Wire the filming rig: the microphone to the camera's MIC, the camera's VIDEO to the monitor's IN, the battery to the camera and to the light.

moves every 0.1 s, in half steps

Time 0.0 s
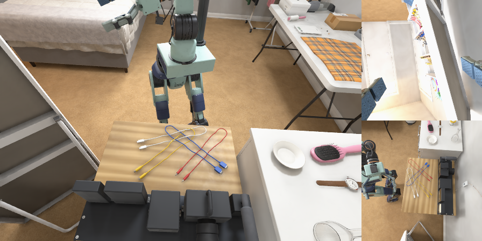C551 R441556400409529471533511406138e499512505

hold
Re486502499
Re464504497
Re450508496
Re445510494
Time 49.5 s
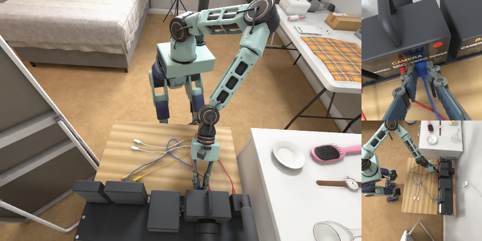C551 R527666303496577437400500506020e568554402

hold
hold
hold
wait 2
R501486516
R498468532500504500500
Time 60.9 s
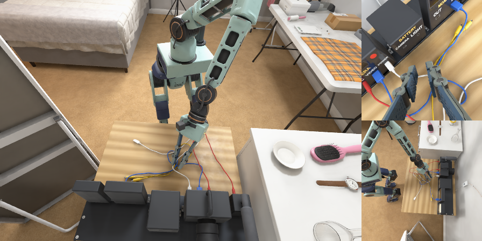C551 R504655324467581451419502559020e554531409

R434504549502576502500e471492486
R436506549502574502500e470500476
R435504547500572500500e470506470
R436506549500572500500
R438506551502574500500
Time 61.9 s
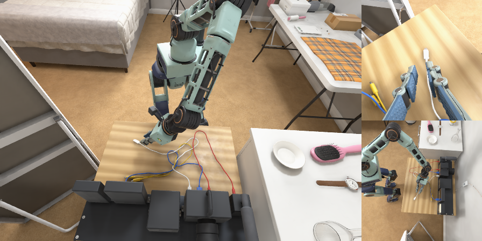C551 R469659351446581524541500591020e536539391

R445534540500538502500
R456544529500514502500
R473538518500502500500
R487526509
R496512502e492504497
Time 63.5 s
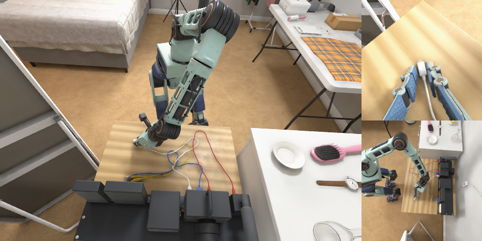C551 R459675357449581530551500586020e529551382

hold
R500500500
R500500500500500500480
hold
hold
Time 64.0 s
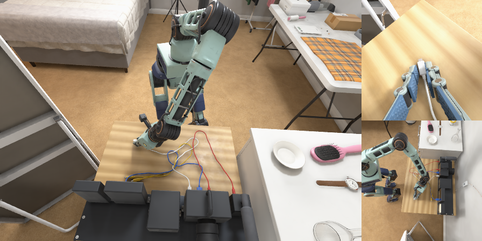C551 R459676357449581530551500586014e529551382

hold
hold
hold
hold
hold
R502478500
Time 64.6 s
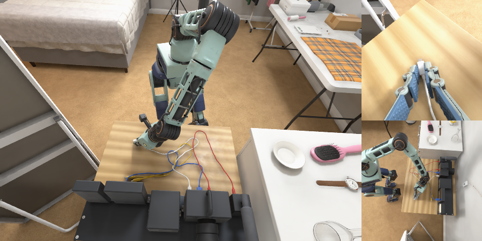C551 R459675357449581530551500586013e529551382

R506456498500496500500
R515436489500480498500
R523430480500462496500
R534438471498444496500
R541456463498434496500
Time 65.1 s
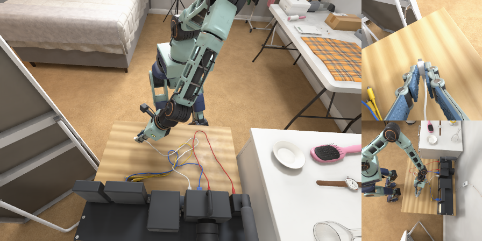C551 R465659352445583510520501598013e534536392

R549474456500428496500
R550486452500428498500
R550492452500428498500
R552496452500428498500
R552498450500428498500
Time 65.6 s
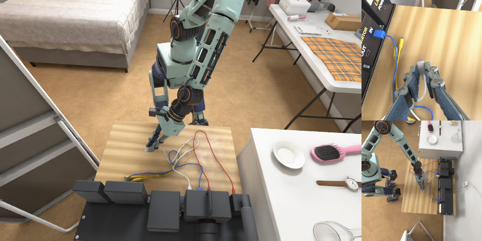C551 R480656339452584474453501588013e540528403

R552498452500430500500
R554496450498428500500
R554496452498428500500
R554498450496428502500e526518496
R550504448496428502500e529530484
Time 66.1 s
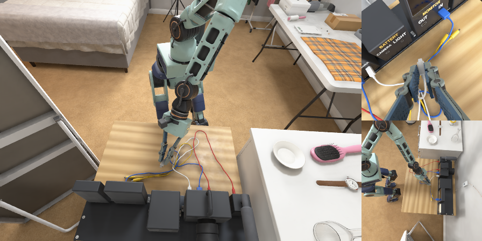C551 R494655325478583448408500540013e544528405

R550514442494432500500
R541524437494438500500
R523534440496460500500
R508540447498484500500
R499530460
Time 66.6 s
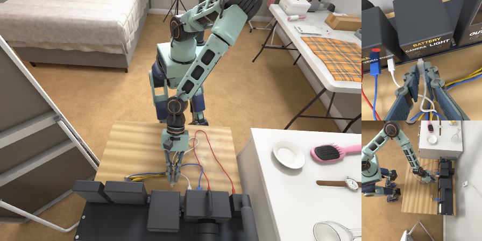C551 R501663311499581442400500503013e545540394

R500516474e503524484
R499504488
R500500496
hold
hold
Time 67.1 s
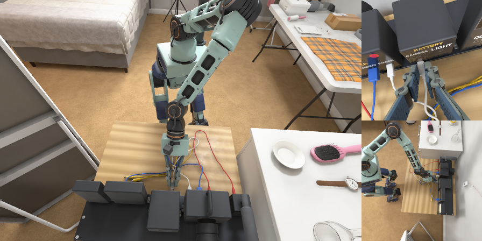C551 R501665308498581441400501503013e545543392

R500502498502498500500
R502504496504496500500
R502504494502496498500
R502502494
R501500492500500500500
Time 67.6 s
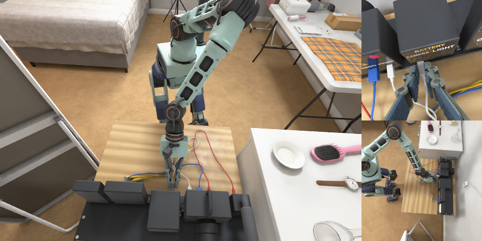C551 R501665307501582442400501501013e543543391

R501500490
R499500490
R499500490
R499500490
hold
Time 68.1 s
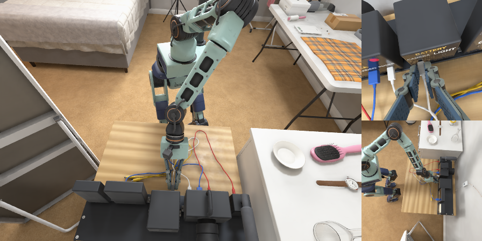C551 R501665306500582443400501501013e542543390

hold
R499500486
R498498480
R498498478
R498498480
hold
